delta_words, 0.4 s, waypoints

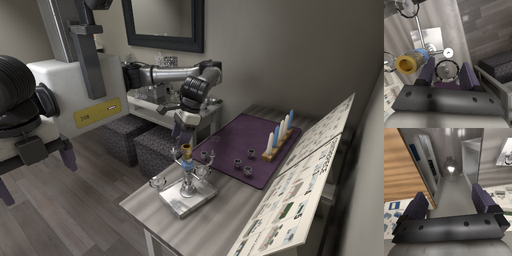R -282 261 297, 0 100 0, 62 0 79, 94. L -48 383 629, -32 94 -13, -38 0 93, 53. Base. Camera 593, -1 48 88, 100 2 0

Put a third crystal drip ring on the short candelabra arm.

R near 1 L left 24 down 6 near 10 tipaway 0 close 5 B499500500
